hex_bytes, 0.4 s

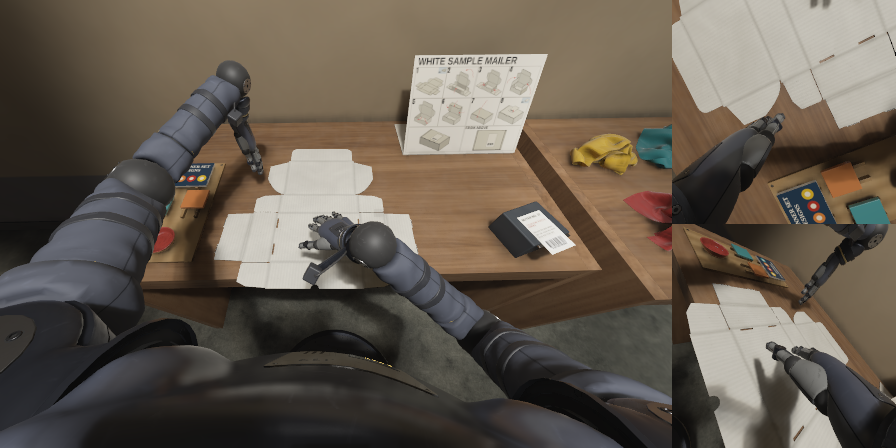R -11 508 243, 0 100 0, -53 0 85, 39, tips 73 85 86, 25 134 107, 4 145 109, -17 139 105, -40 122 86. L -321 456 522, -77 60 -19, -58 -80 -15, 30, tips 55 -104 75, 27 -143 97, 5 -153 102, -18 -145 97, -39 -121 88. Base. Head 8 57. Camera 569, 0 84 54, 100 0 0

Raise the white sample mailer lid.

8008008008008008000005374B48F87E97298678016858788276A18C688C7308BF800800800800800800B1B800800800800800800800800800800800800800800800800800800800800
